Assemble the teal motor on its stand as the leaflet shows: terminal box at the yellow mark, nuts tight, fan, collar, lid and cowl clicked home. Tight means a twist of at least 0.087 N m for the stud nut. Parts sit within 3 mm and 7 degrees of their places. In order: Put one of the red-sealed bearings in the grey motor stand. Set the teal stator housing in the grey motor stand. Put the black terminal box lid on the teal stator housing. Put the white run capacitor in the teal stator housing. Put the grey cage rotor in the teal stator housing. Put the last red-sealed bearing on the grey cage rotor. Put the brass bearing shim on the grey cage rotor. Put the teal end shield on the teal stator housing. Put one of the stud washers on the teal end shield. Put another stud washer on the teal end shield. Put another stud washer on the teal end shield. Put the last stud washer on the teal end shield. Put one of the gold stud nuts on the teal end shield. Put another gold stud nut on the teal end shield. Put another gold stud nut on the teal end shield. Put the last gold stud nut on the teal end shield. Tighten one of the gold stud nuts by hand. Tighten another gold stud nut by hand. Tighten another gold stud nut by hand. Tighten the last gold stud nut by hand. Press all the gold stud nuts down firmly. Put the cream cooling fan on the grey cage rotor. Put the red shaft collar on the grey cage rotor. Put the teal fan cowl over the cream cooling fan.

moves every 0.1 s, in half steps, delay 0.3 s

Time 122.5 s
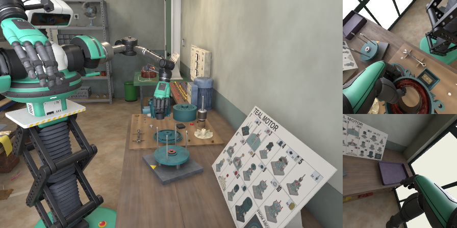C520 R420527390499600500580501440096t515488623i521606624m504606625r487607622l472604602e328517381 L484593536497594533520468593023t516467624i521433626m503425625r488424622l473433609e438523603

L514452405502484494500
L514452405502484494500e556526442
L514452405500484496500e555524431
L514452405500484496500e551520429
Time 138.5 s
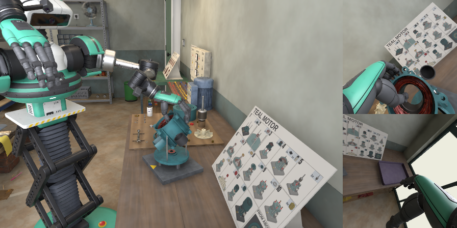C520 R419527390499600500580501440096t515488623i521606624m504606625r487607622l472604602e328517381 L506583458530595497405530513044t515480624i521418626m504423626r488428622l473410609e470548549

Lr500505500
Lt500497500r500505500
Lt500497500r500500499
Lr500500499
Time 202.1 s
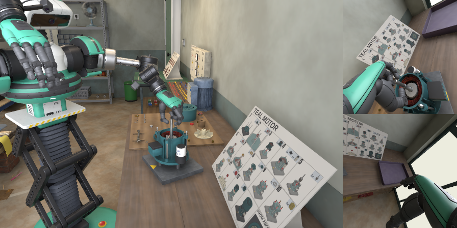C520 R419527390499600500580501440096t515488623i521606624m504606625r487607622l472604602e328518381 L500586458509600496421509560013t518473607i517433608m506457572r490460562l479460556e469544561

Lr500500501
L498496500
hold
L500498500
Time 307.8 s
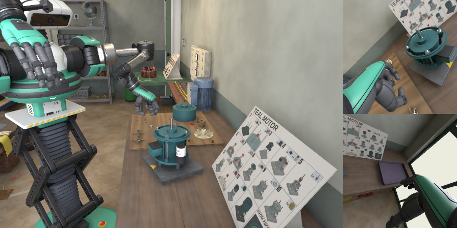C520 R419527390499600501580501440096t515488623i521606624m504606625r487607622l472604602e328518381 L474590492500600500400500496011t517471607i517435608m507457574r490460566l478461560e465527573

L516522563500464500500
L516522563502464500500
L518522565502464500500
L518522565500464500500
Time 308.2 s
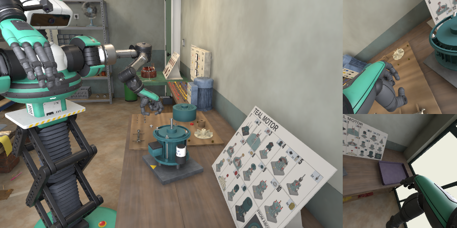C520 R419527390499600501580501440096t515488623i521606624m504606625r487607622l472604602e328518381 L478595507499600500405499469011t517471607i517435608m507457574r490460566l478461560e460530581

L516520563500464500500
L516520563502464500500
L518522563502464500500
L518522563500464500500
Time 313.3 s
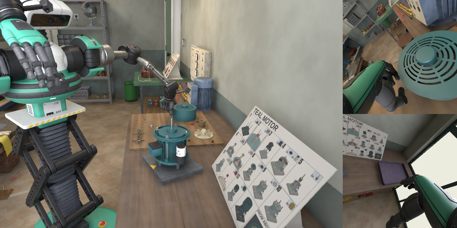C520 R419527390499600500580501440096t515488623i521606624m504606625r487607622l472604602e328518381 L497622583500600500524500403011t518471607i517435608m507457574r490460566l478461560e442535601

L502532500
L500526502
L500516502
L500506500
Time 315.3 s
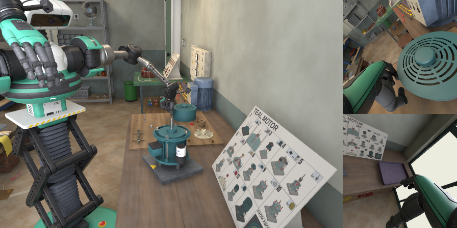C520 R419527390499600500580501440096t515488623i521606624m504606625r487607622l472604602e328518381 L497622583500600501524501403011t518471607i517435608m507457574r490460566l478461560e442535600

hold
L504510502
L506524502
L504532502502502500500
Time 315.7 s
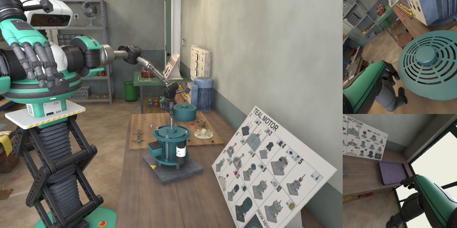C520 R419527390499600500580501440096t515488623i521606624m504606625r487607622l472604602e328518381 L497622583500600500524500403011t518471607i517435608m507457574r490460566l478461560e442534601

L502532500
L500526500500500500500
L498516500
L498506500
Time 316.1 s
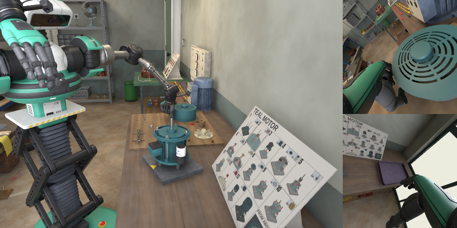C520 R419527390499600500580501440096t515488623i521606624m504606625r487607622l472604602e328518381 L498627583500600500523501403011t518471607i517435608m507457574r490460566l478461560e444535599

L500502500
hold
hold
Lt500497500i500502501
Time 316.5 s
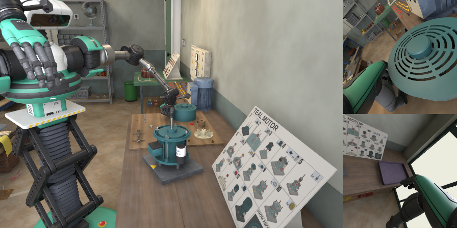C520 R419527390499600500580501440096t515488623i521606624m504606625r487607622l472604602e328518381 L498630583500600500523500403011t518471607i518435607m507457574r490460566l478461560e446535597

Lt500495500i501505501
hold
L500502500i501505500
Li500505500
Lt500499500i500505500
Lt500498500i500504501
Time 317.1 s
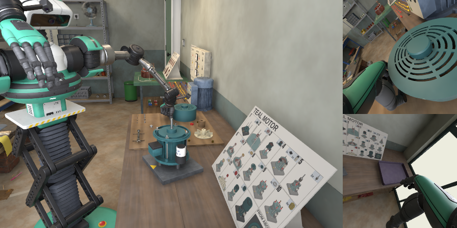C520 R419527390499600501580501440096t515488623i521606624m504606625r487607622l472604602e328518381 L498630583500600500524500403005t518467607i518439608m507457574r490460566l478461560e446535598

Lt500497500i500504501
Lt500500499i500501500
L500502498t501498498i501503498m500500498r500500498l501500498
Lt501497497m500500497r500500497
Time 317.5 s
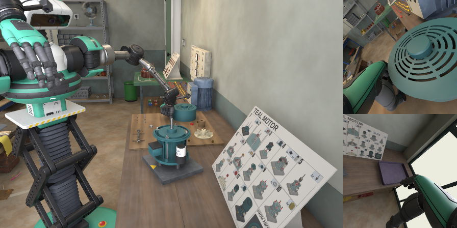C520 R419527390499600501580501440096t515488623i521606624m504606625r487607622l472604602e328518381 L498630583500600501524500403001t517466607i519443608m507457574r490460566l478461560e446535598

Lt501496498i501504498m500500497l501500497
Lm500500497r500500497l501500497
Lt500496498m500500497r500500497
Lm500500497r500500497l500500498
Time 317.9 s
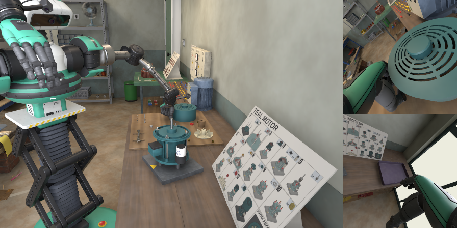C520 R419527390499600500580501440096t515488623i521606624m504606625r487607622l472604602e328518381 L498630583500600500523500403001t518466606i519444607m507457572r490460565l479461558e446535598

Lm500500497r500500497l500500498
hold
Lm500500497r500499498l500499498
hold
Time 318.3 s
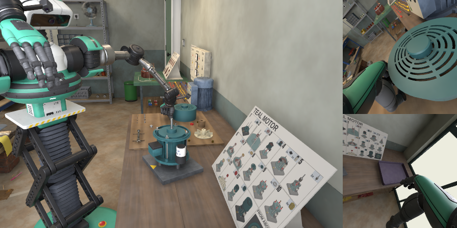C520 R419527390499600500580501440096t515488623i521606624m504606625r487607622l472604602e328518381 L498630583500600500523500403001t518466606i519444607m507457569r490460561l479461555e446535598

hold
Lm500499499r499499499l500499499
hold
L500500500
L500494500
L500486500
L500476500
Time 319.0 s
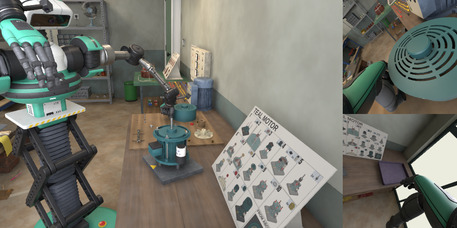C520 R419527390499600500580501440096t515488623i521606624m504606625r487607622l472604602e328518381 L498630583500600500523500403001t518466606i519444607m507456564r490459558l478459552e446535598

L500468500
L500462500
L500462500
L500478502
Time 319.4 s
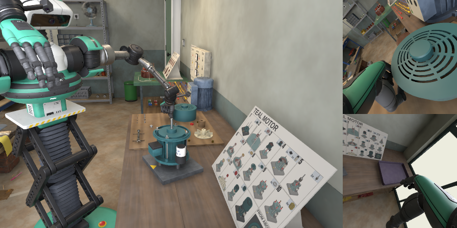C520 R419527390499600501580501440096t515488623i521606624m504606625r487607622l472604602e328518381 L498626583500600500523500403001t518466606i519444608m507456564r490459558l478459552e444535599

hold
L500500500
hold
L500498496
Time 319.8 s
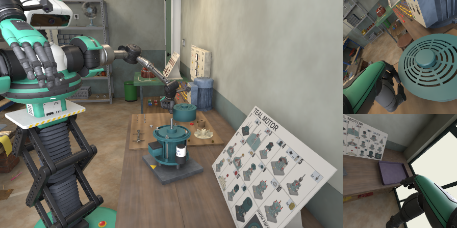C520 R419527390499600500580501440096t515488623i521606624m504606625r487607622l472604602e328518381 L498620583500600500523500403001t518466606i519444608m507456564r490459558l478459552e442534601

L501492480500506500500
L505486460500514500500
L508478434500522500500
L510474412500530500500
L510470404500532500500
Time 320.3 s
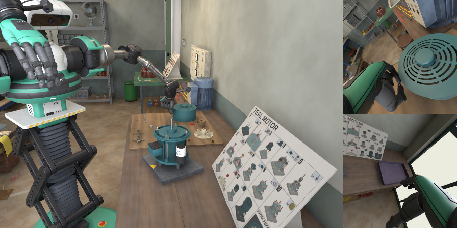C520 R419527390499600500580501440096t515488623i521606624m504606625r487607622l472604602e328518381 L498620581500600500522500402001t518466606i519444608m507456564r490459558l478459552e442534600

L513468401500532500500
L513468399500534500500e545494459
L513468401500534500500e543488457
L513468401500534500500
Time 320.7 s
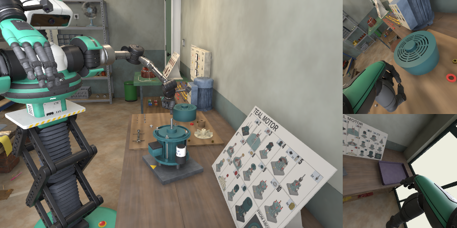C520 R419527390499600500580501440096t515488623i521606624m504606625r487607622l472604602e328518381 L500614564500600500501500400001t518466606i519444608m507456564r490459558l478459552e448534596

L511470400502534500500
L511468400500534500500
L513468401500534500500
L513470401500534500500
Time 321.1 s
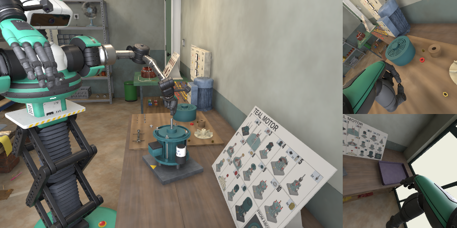C520 R419527390499600500580501440096t515488623i521606624m504606625r487607622l472604602e328518381 L503607542500600501476501403001t518466606i519444608m507456564r490459558l478459552e457532586

L513468401500534500500
L513468401500534498500e526482436
L511468398498534498500e522480435
L511468400498532500500e518482435
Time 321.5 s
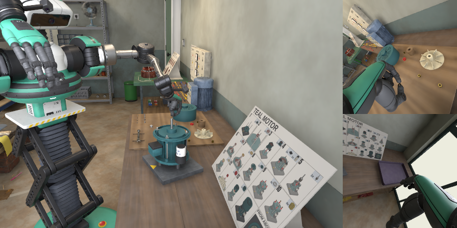C520 R419527390499600500580501440096t515488623i521606624m504606625r487607622l472604602e328518381 L506601520500600502452502412001t518466606i519444608m507456564r490459558l478459552e465530573

L513468401500532500500
L513468401500534498500
L513468401498534498500
L513468399498534500500
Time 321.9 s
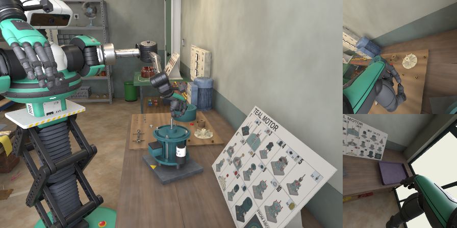C520 R419527390499600500580501440096t515488623i521606624m504606625r487607622l472604602e328517381 L508594498501600502431502427001t518466606i519444608m507456564r490459558l478459552e470527559

L513472399500534500500e501484432
L513480401500534498500
L510490408498532498500
L506508432498524498500
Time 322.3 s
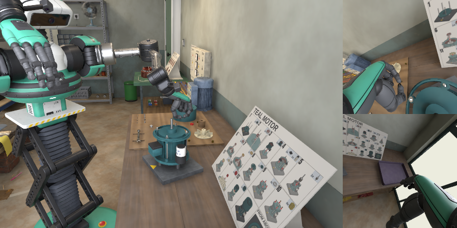C520 R419527390499600500580501440096t515488623i521606624m504606625r487607622l472604602e328517381 L511587475501600502415502447001t518466606i519444608m507456564r490459558l478459552e472524544

L505524462498514498500
L503520486
L502508498
hold
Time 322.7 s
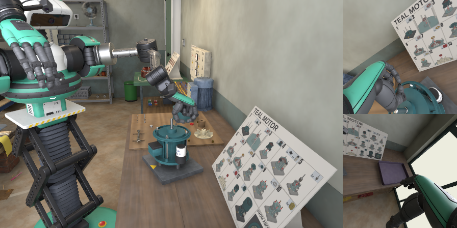C520 R419527390499600501580501440096t515488623i521606624m504606625r487607622l472604602e328518381 L513585456502600502405502468001t518466606i519444608m507456564r490459558l478459552e471523530

hold
L504504498500500502500
L508512495
L504518494500500502500
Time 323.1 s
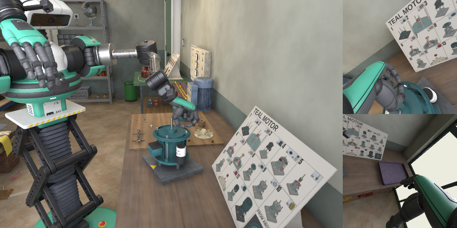C520 R419527390499600500580501440096t515488623i521606624m504606625r487607622l472604602e328518381 L514587454502600501405503470001t518466606i519444608m507456564r490459558l478459552e471525529

L500522498
L500524502
L500522502
L500514502
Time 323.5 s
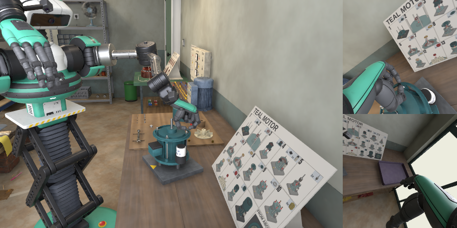C520 R419527390499600501580501440096t515488623i521606624m504606625r487607622l472604602e328518381 L514590453501600501405501470001t518466606i519444608m507456564r490459558l478459552e471526527

hold
hold
hold
Lt500498500i500502499
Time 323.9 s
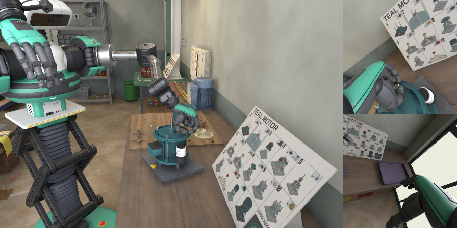C520 R419527390499600501580501440096t515488623i521606624m504606625r487607622l472604602e328518381 L514594453501600501405501470001t518466606i519444608m507456564r490459558l478459552e471528527

Lt500500501i500501500
Lt500501500i500499500
Lt500502500i500498500
Lt500503501i500497500
Lt500504501i500496500
Lt500508502i499491501m500501504r500500502l500501502
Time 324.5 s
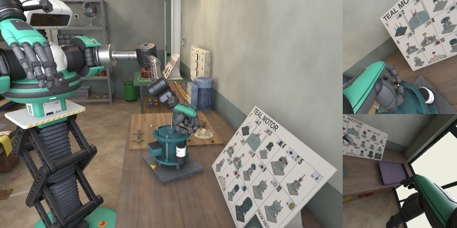C520 R419527390499600501580501440096t515488623i521606624m504606625r487607622l472604602e328518381 L514594453501600501405501470002t518466606i519444607m507456564r490459558l478459552e471528527

Lt499509502i498492501m500500506r501502503l501502503
Li499495501m500500506r500501506l501501505
L498504500t499507502i499499500m499500506
L498494500l500500503e500492500
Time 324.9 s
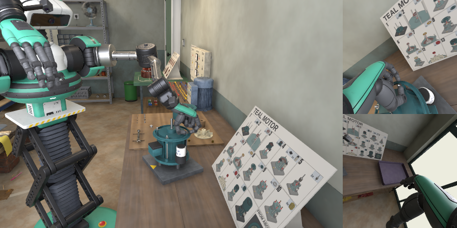C520 R419527390499600500580501440096t515488623i521606624m504606625r487607622l472604602e328518381 L515594453501600501405501470008t518469605i519437607m507456566r490459559l478460553e471528527

L498476500r500500502e500484502
L504454506500504500500t500500501m500500501r500500502l500500502e501478510
L513436517500508500500t500495500m500500501e502472528
L527452540500514500500e505480550
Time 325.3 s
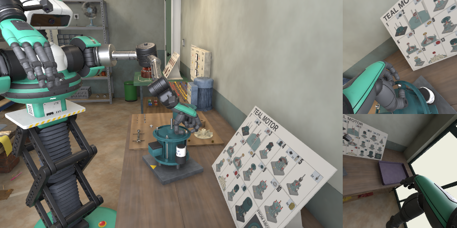C520 R419527390499600501580501440096t515488623i521606624m504606625r487607622l472604602e328518381 L514593453501600501405501470016t517476607i517434608m506457573r490460564l479461558e471528527

L544494567500524502500t500496499e505494578
L557524582498532502500
L558538586498534500500
L557544584500534500500
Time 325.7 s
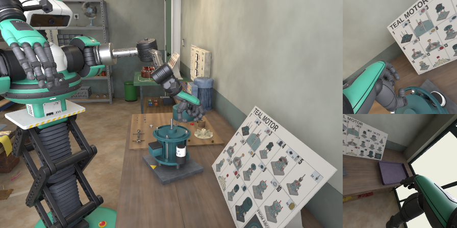C520 R419527390499600501580501440096t515488623i521606624m504606625r487607622l472604602e328518381 L519583459501600501402501478013t517473607i517434608m506457574r490460566l478461559e471523534

L557540582500534500500
L557540582498532500500
L557538584498532500500
L555544582498532500500e487514545
